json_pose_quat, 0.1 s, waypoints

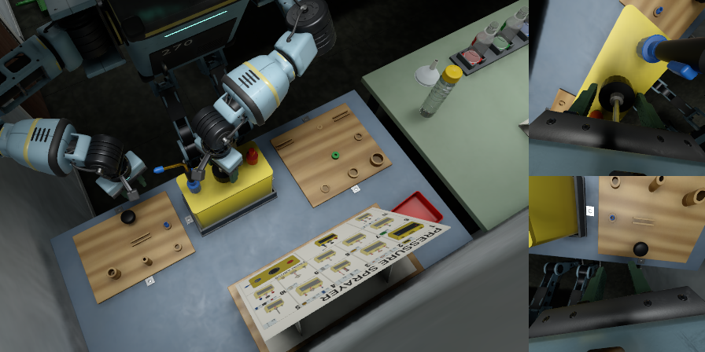R 379 -328 163, 0 2 -100, 33 -95 -2, 40. L 472 -103 221, 0 -1 -100, -94 -34 0, 67. Base. Camera 895 -215 1141, -35 20 -92, 49 87 0
{"right": {"position": [0.379, -0.328, 0.163], "rotation": [0.009, -0.986, -0.165, -0.001], "gripper": 0.040}, "left": {"position": [0.472, -0.103, 0.221], "rotation": [0.003, 0.819, -0.574, 0.001], "gripper": 0.067}, "base": [0.000, 0.000, 0.000]}

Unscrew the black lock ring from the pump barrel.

{"right": {"rotation": [0.009, -0.986, -0.166, 0.001]}, "left": {"position": [0.472, -0.104, 0.221], "rotation": [0.003, 0.730, -0.683, 0.002]}}
